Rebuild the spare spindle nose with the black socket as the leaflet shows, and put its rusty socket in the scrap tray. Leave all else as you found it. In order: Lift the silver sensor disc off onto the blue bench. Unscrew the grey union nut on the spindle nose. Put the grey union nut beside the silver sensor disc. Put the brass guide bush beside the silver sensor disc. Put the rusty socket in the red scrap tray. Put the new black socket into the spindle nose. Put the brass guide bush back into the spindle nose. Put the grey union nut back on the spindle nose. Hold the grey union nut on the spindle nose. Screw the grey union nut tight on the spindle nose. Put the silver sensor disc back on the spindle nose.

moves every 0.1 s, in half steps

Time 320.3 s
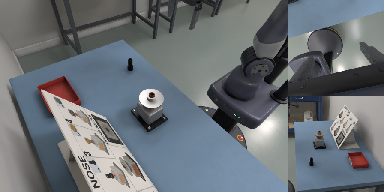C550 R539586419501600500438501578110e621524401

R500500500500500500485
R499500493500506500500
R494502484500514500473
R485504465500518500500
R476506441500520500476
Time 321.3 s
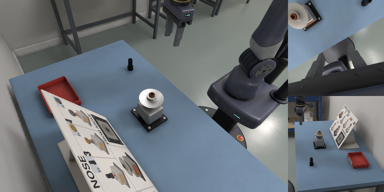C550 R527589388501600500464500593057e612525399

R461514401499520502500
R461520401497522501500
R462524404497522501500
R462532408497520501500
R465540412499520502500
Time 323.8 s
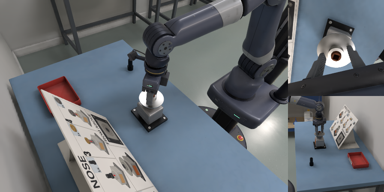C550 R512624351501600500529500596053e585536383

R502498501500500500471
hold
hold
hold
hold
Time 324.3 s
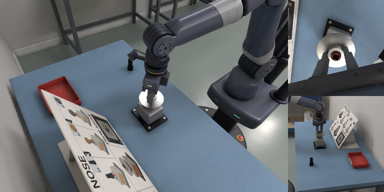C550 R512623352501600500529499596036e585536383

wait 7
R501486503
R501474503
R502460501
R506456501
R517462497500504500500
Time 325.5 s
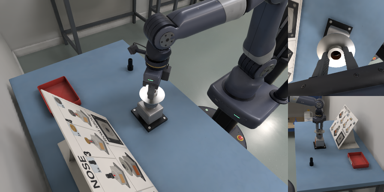C550 R512617352501600500529499596036e587535383

R531472494499510502500
R556486488500514500500
R576494482500518500500
R592498476500520500500
R599502474500520500500
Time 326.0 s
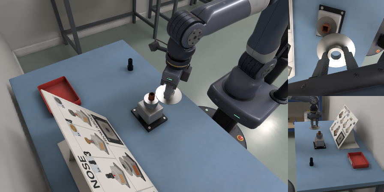C550 R528613347500600500542500591036e599529386

R597514475500520500500
R589526478499522497500
R574542483499520497500
R561560486500520500500
R547578488500520500500
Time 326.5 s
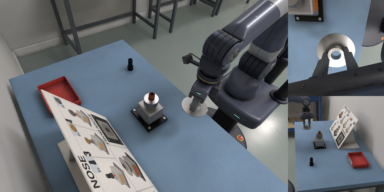C550 R550623342500600501558499581036e610526388

R535592491500520500500
R518592495498520499500
R510588498498520499500
R504570502500520500500
R501548503500518500500
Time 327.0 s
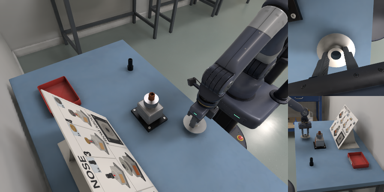C550 R555647340501600501573499568036e602530380

R499530502
R500520500500502500512
R500512500
hold
hold
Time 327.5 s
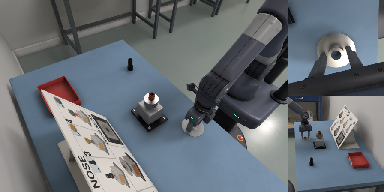C550 R555652340501600501576499565048e599531377

R501498503
hold
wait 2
R500488500500516500500
R500472500500530500500
R499446502499536502500
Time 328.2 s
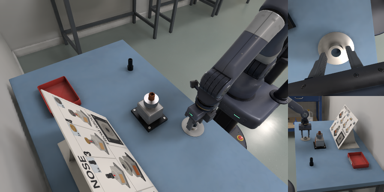C550 R555648340501600501584499554048e601530379

R498426504500536500500
R493408506500536500500
R482398505500536500503
R467404509500536500500
R454418514500534500506
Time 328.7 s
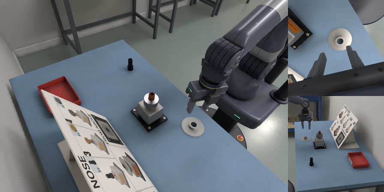C550 R550623342500600500597500522055e610527388

R436434520500536500500
R422454522500536500507
R405474525501536498500
R397486528500536500506
R400496527502534501500
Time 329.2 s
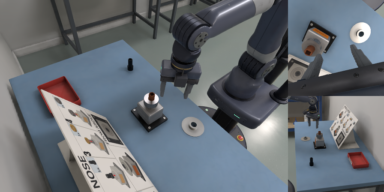C550 R527614348501600500599499489069e600529386

R407500526502534501500
R427506520500534500500
R447512516499536502500
R472524509501536503500
R492536503501534503503
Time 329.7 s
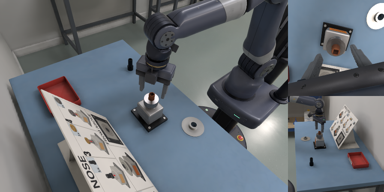C550 R512618352501600500590499457069e586535383

R500548500500534500500
R502554501500532500500
R501548503500520500500
R502530501
R502514501
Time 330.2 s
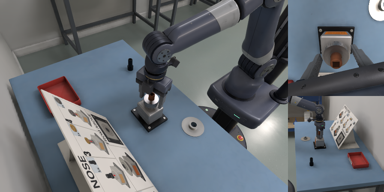C550 R512630352501600500581499441072e583537382

hold
hold
R500498500499500502470
hold
R501498503
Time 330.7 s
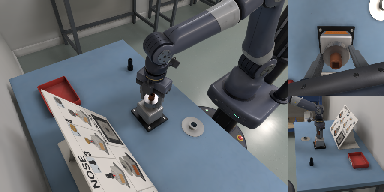C550 R512630352500600500581500441056e583537382

hold
hold
hold
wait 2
R502498501500456500500
R502498501500410500500
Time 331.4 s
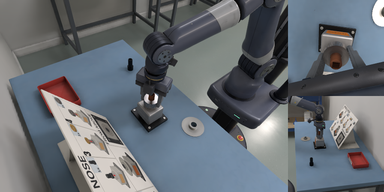C550 R512630352500600500592500461054e583537382

R501498503500392500500
R501498503500392500500
R501498503500394500500
R501498503500394500500
R501498503500390500500
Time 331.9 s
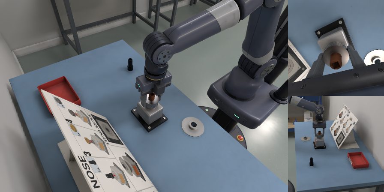C550 R512630352501600500582499557054e583537382

R501498503500392500500
R501498503500392500500
R499498502500392500500
R499498502499392502500
R499498502499390502500
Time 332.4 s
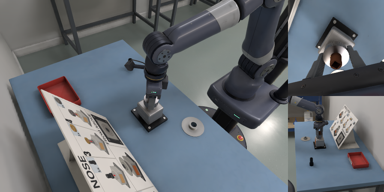C550 R512630352501600500494500600054e583537382

R500498500499392502500
R500498500500394500500
R500498500500392500500
R500498500500392500500
R500498500498392499500
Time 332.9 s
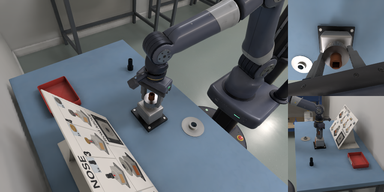C550 R512630352501600500413501549054e583537382

R500498500498392499500
R500498500498392499500
R502498501498392499500
R502498501500390500500
R502498501500392500500
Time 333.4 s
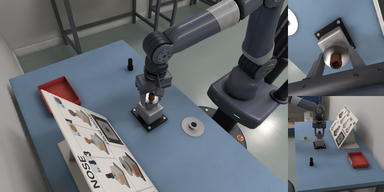C550 R512630352501600500413501451054e583537382

R502498501500390500500
R502498501500398500500
R502498501500436500500
R502498501500476500500
hold
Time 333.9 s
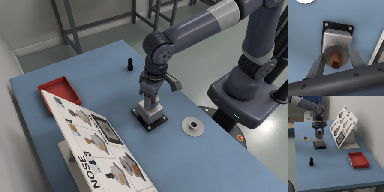C550 R512630352501600500455501411054e583537382

hold
R502498501500502500510
hold
hold
hold
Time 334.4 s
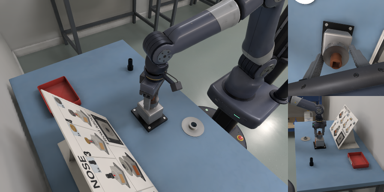C550 R512630352501600500454501411064e583537382

R501500503500506500500
R501500503500544500500
R502500501500584500500
R500498500500600500500
R500498500500604500500
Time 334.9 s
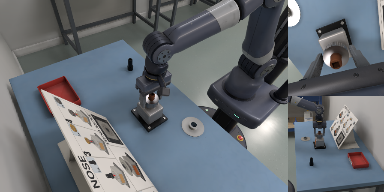C550 R512630352501600500412501453064e583537382

R501498503500608500500
R502500501500608500500
R502500501500608500500
R502500501500606500500
R501498503500606500500
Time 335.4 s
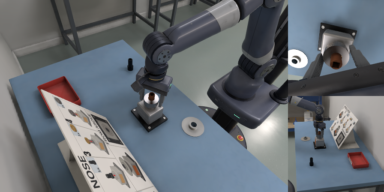C550 R512630352501600500413501550064e583537382

R501498503500606500500
R500498500500606500500
R500498500500608500500
R502500501500608500500
R502500501500606500500
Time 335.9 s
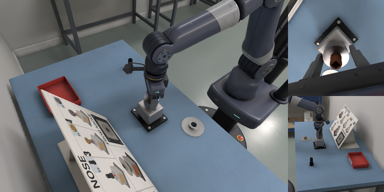C550 R512630352501600500495500600064e583537382

R502498501500606500500
R501498503500604500500
R501498503499608502500
R500500500499608502500
R500498500500606500500
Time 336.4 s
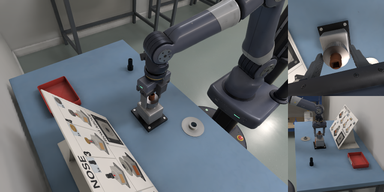C550 R512630352500600500580500560064e583537382

R502498501500606500500
R501500503500608500500
R502500501500608500500
R502500501500608500500
R502498501500600500500
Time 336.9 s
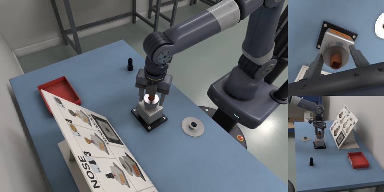C550 R512630352501600500594499465064e583537382

R501498503500562500500
hold
hold
R500498500500500500478
hold
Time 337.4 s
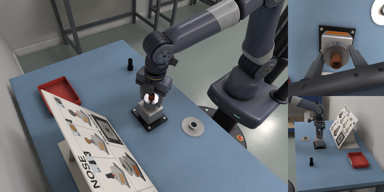C550 R512630352501600501586499448055e583537382

hold
hold
R502500501499492502500
R502500501499454502500
R502500501500414500500
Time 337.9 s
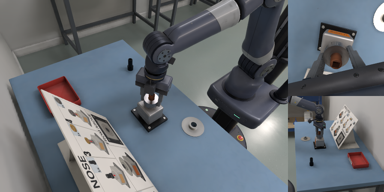C550 R512630352501600500595499469053e583537382

R501500503500394500500
R502500501500390500500
R502500501500392500500
R502500501500394500500
R502500501500392500500
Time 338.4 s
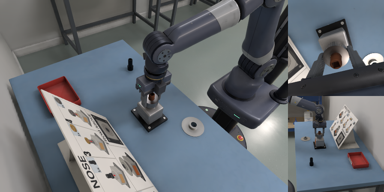C550 R512629352501600500577499564053e583537382

R502500501500392500500
R502500501500390500500
R502500501500390500500
R502500501500392500500
R502500501500392500500
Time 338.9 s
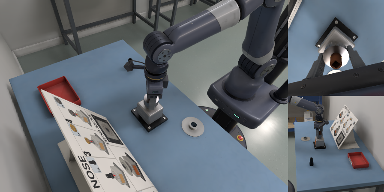C550 R512629352501600500486500599053e583537382

R502500501500390500500
R502500501500390500500
R502500501500392500500
R501500503500390500500
R501500503500390500500
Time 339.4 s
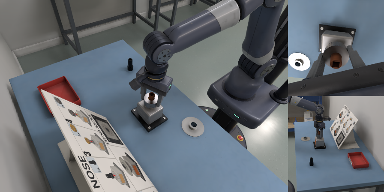C550 R512629352501600500408501539053e583537382

R501500503500392500500
R502500501500394500500
R502500501500394500500
R501500503500392500500
R501500503500390500500
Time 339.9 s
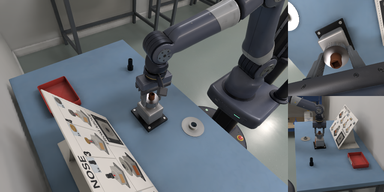C550 R512629352501600500418501443053e583537382

R501500503500392500500
R501500503500400500500
R501500503500436500500
hold
hold
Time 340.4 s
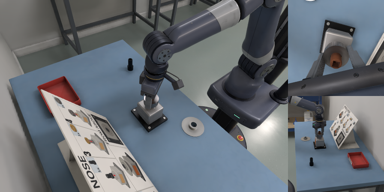C550 R512629352501600500463501407053e583537382

hold
R501500503500500500511
hold
hold
hold
R500498500500524500500
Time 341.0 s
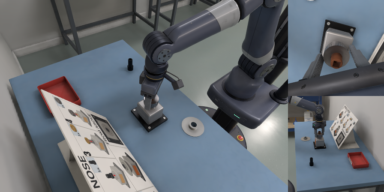C550 R512629352501600500463501407064e583537382

R500498500500568500500
R502498501500598500500
R502498501500606500500
R502498501500608500500
R502500501500608500500
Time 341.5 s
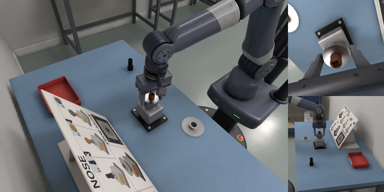C550 R512629352501600500407501464064e583537382

R502500501500610500500
R500498500500608500500
R500498500500610500500
R502500501500610500500
R501500503500606500500
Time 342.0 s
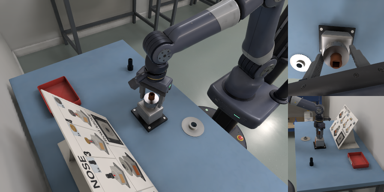C550 R512629352501600500421501561064e583537382

R501498503500608500500
R502498501500610500500
R502498501500608500500
R500498500500608500500
R499500502500608500500
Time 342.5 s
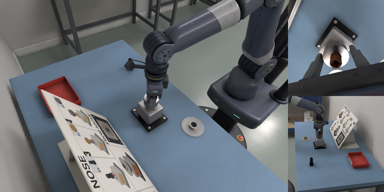C550 R512629352501600500510500600064e583537382

R502500501500608500500
R502498501500608500500
R502498501500610500500
R499500502499608502500
R501500503499608502500
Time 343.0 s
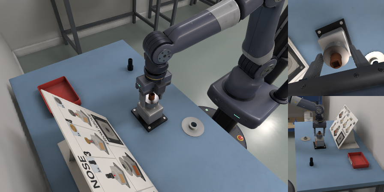C550 R512629352501600500590499544064e583537382

R502498501500608500500
R502498501500608500500
R500500500500610500500
R502498501500584500500
R501498503500540500500
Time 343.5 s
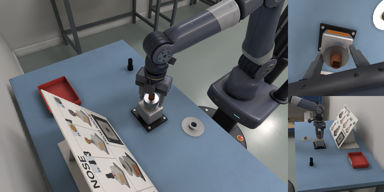C550 R512629352501600500588499453064e583537382

hold
hold
R500500500500500500478
hold
hold
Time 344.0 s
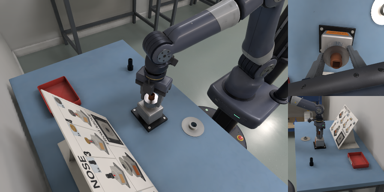C550 R512629352501600501586499449054e583537382

hold
hold
hold
R502498501499476502500
R502498501499432502500
R502498501500402500500
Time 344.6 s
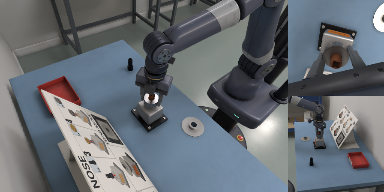C550 R512629352501600500595499470054e583537382

R501498503500394500500
R502498501500390500500
R502498501500390500500
R502498501500390500500
R502498501500392500500
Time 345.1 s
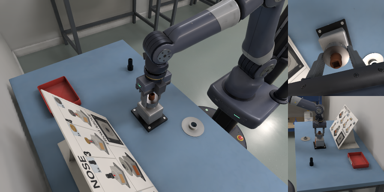C550 R512629352501600500576499565054e583537382

R502498501500392500500
R502498501500392500500
R502498501498390499500
R502498501498392499500
R502498501500392500500
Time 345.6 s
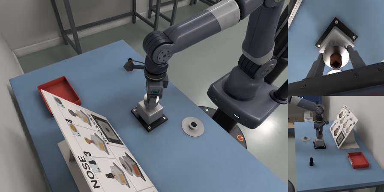C550 R512629352501600500486500599054e583537382

R502498501500392500500
R502498501498392499500
R502498501500392500500
R501498503500392500500
R501498503500392500500
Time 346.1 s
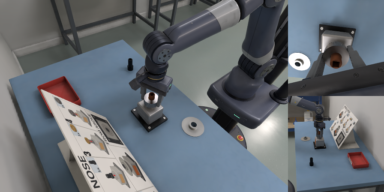C550 R512629352501600500408501540054e583537382

R501498503500392500500
R502498501500390500500
R502498501500392500500
R502498501500394500500
R501498503500392500500
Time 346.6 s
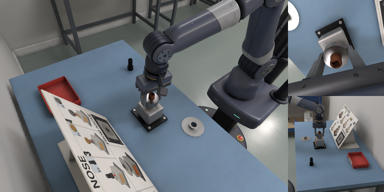C550 R512629352501600500418501443054e583537382

R501498503500392500500
R501498503500416500500
R501498503500458500500
hold
hold
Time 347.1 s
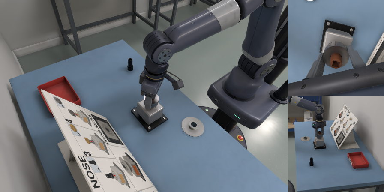C550 R512629352501600500463500407054e583537382

R501498503500500500510
hold
hold
hold
R502500501500508500500
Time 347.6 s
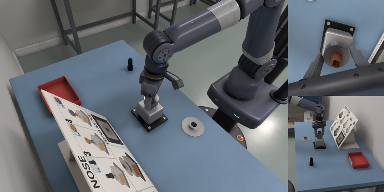C550 R512629352501600500463501407064e583537382

R502500501500544500500
R502500501500584500500
R500498500500606500500
R500498500500610500500
R502498501500610500500
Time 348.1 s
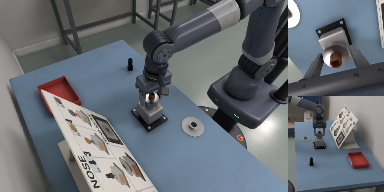C550 R512629352501600500410501456064e583537382

R502500501500608500500
R502500501500608500500
R502500501498608499500
R502498501498608499500
R499498502500608500500
